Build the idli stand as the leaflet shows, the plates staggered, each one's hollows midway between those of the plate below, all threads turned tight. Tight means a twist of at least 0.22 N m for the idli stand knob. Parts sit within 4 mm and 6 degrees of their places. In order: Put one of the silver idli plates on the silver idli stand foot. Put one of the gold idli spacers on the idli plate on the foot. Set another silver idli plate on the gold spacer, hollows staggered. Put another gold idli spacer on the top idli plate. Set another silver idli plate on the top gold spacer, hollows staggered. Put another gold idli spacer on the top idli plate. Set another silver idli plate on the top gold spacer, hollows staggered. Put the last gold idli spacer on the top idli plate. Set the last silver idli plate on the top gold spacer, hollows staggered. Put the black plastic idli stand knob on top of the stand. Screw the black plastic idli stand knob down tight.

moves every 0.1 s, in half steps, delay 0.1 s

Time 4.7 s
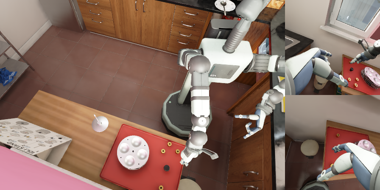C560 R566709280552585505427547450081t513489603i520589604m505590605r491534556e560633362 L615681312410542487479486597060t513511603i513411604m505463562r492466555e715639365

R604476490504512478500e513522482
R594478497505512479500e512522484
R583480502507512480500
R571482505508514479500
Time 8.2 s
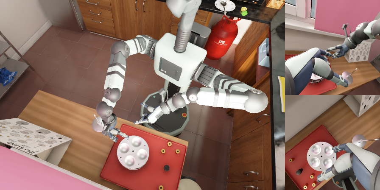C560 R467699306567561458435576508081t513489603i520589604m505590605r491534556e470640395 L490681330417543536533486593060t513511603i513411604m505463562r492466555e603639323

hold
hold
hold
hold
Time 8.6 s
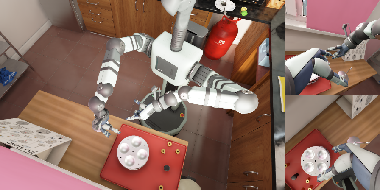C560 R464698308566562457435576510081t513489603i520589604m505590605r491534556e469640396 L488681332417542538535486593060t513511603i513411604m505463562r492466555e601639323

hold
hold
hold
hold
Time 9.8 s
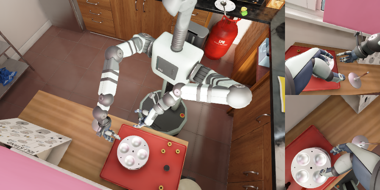C560 R462721306566562458435576510054t513505604i520570606m505574605r491534556e465651392 L492695324415550515503476597037t513495604i513427605m505463562r492466555e587630328

R500516503t500512500i500489500m500488500 L518548479507468488500t500495500i500506500
R502504501t500511500i500495500m500488500 L518548479508468489500t500497500
R502500501t500510500i500494500m500495500 L518548479508466489500t500497500
Rt500503500i500497500m500495500 L518548479508466486500t500497500i500504500e435510507
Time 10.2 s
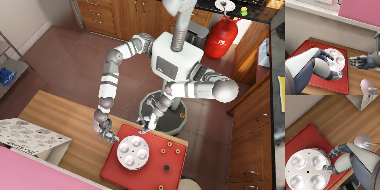C560 R462724306566562457435576510031t513517605i520559606m505561605r491534556e464653391 L496705319418557500481472594027t513489604i513434605m505463562r492466555e577628331

Rt500503500m500497500 L517548477508468486500t501487498i501514498m500500498r500500498
Rt500506499i500496499m500495499 L517548477507468488500t500499500i499500500m499500500r500500501
Rt500501500i500499500m500499500 L518546479507468488500m500500501r500500501
Rt500501500 L516542482507470490500i499493501m500500501r500500501
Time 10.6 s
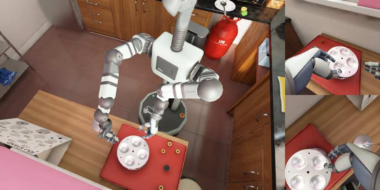C560 R462725306566562457435576510019t513524604i520554605m505555605r491534556e464653391 L500717313427566482453470583017t513482604i513440605m505463562r492466555e561632333

L512532487506478492500
Ri500501500 L509522492502484494500
L505510496
L502502501501498498500
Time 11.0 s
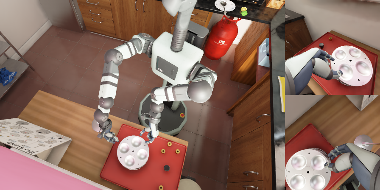C560 R462725306566562457435576510020t513523604i520555605m505556605r491534556e464653391 L502724309434570474439470573023t513486604i513436605m505463562r492466556e556635333

hold
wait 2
R500498503
hold
L500496503
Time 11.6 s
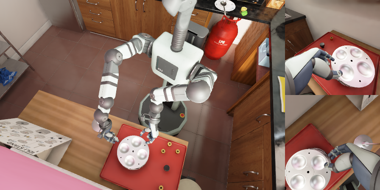C560 R462724306566562457435576510020t513523604i520556605m505556605r491534556e464653391 L502724309434571474439470573023t513486604i513436605m505463562r492466556e556635333

hold
hold
hold
L499516502
L499534502499500502500
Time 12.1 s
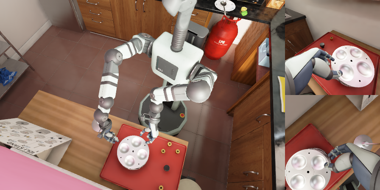C560 R462724306566562457435576510020t513523604i520556605m505556605r491534556e464653391 L502724309434571474439470573023t513486604i513436605m505463562r492466556e555635333

L499538502
L500534500
L500524500
L502516501
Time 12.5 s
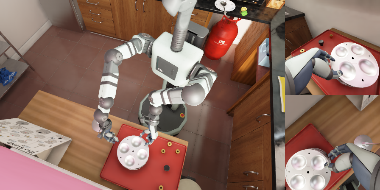C560 R462725306566562457435576510020t513523604i520556605m505556605r491534556e464653391 L502732309434570474439470573023t513486604i513436605m505463562r492466556e551640331

L502512501
L500512503
L500508503i500499500
hold
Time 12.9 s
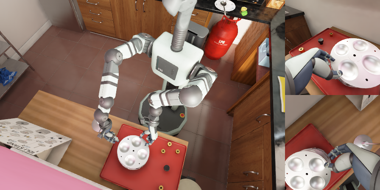C560 R462724306566562457435576510020t513523604i520556605m505556605r491534556e464653391 L502735309434570474439470573023t513486604i513436605m505463562r492466556e549642331

hold
Li500498500
R503500502
R508508496500500497500
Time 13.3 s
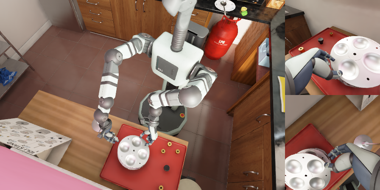C560 R462724306566562457435576510020t513523604i520556605m505556605r491534556e464653391 L502735309434570474439470573023t513486604i513436605m505463562r492466556e549642331

R516516489499498494500 Li499498500
R517516487 L500500500
R516514492
R518512493
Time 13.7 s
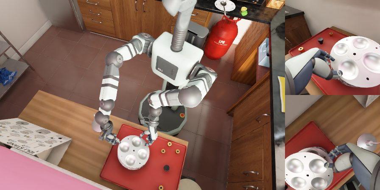C560 R465728304568560458437577509020t513523604i520556605m505556605r491534556e465656389 L502735309434570474439470573024t513486604i512435605m505463562r492466556e549642331

R516512495t500502500i500498500m500498500
R514512495t500505500i500495500m500495500
R514510495i500495500m500495500
Rt500505500i500494500m500495500
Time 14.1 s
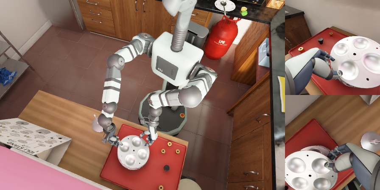C560 R468731302568560458437577509015t513526605i520553606m505553605r491534556e467658387 L502735309434570474439470573024t513486604i512435605m505463562r492466556e549642331

Rt500505500i500494500m500495500
Ri500494500m500495500 Li500499501
Rt500505500i500494500m500494500
Rt500500499i500495500m500494500
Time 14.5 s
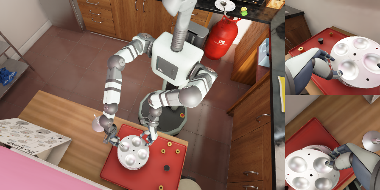C560 R469731301568560458437577509004t513530605i520546606m505547606r491534556e467659387 L502735309434570474439470573024t513486604i513436606m505463562r492466556e549642331

Rt500504499i499498499m500499499
Rt501513495i498494497m500496497r500501498
R502500501t502522491i497491495m499494495r500500497
Rt503524489i498491495m499492495 Li500498499
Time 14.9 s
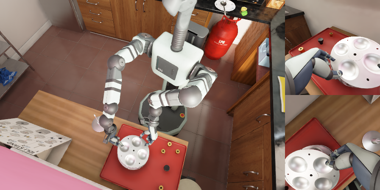C560 R469731301568560458437577509000t513531604i519542606m505543604r491534554e467659387 L502735309434570474439470573024t513486604i513436606m505463562r492466556e549642331

Rt503524489i498490495m499492496r500500498
Ri498489495m500491496r500500498
Rt503524489m500490495r500500498 Li499498500
Rr500500498
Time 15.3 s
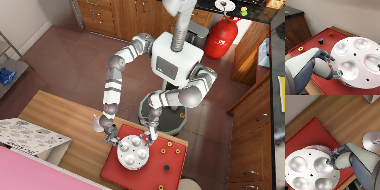C560 R469731301568560458437577509000t513533604i520543605m504543604r491534552e467659387 L502735309434570474439470573024t513486604i513435605m505463562r492466556e549642331

Rt502525488i497488495r500500498
Rm497489494r500501498
R502498501t502527487r500501498
Rt502530484i493489494m497487492r500501498
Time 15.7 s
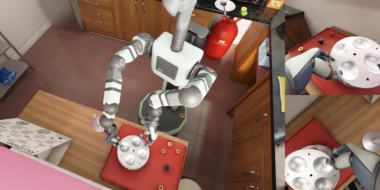C560 R469731301568560458437577509000t514533604i523541605m507543604r491534549e468659387 L502735309434570474439470573024t513486604i513435605m505463562r492466556e549642331

Rt503531483i493488494 Li499498501
Rr500501499
Rm499487492r500501499
L505494504
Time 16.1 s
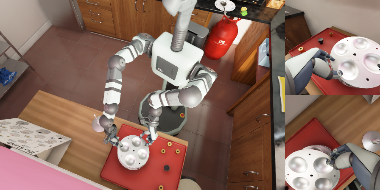C560 R469731301568560458437577509000t513533604i521541605m504543604r491535548e468659387 L502735309434570474439470573024t513486604i512435606m505463562r492466556e549642331

L514484508i500498500
R500496503501500496500 L526468512
R499492504506500489500 L536456519i501500500
R496490505509500482500 L536466519i500501500
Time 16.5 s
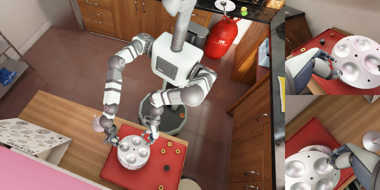C560 R469731301568560458438578509000t512534604i521542605m505543605r491536547e467659387 L505732310434570474439470573025t513486604i512434606m505463562r492466556e552639332

R494490505513502475500t505529484i495487493m499485491 L530492517
R487486515515504473500 L521506505498504499500e511508486
R476478532512506477500 L513506489497512500500i500501500e525512476
R464468553509510484500 L509502477496522502500e551512465
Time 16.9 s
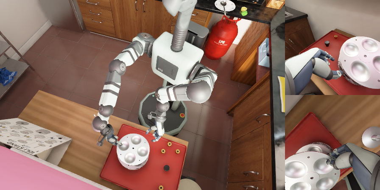C560 R467728303578550462453586519000t512534604i520541605m505543605r491536547e465664386 L511729312433570475441471575024t513486604i512434606m505463562r492466556e558636330

R454460573503514492500 L512500467495530504500
R450456585501514498500 L516500462494534505500
R449458586500514500500 L515500459492536504500
R447462585500514500500 L514500458492536504500
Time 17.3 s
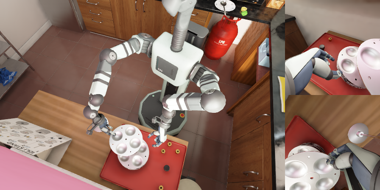C560 R456720319576547456460588526000t512534604i520541605m505543605r491536547e452651403 L513729305427567488460473587024t513486604i512435606m505463562r492466556e580641320

R447464585500516500500 L513500455492536504500
R447470585500514500500 L513498455492538504500
R449478582500514500500 L512498457492538504500
R456488570500512500500t506529484m499485490 L512498457491538506500
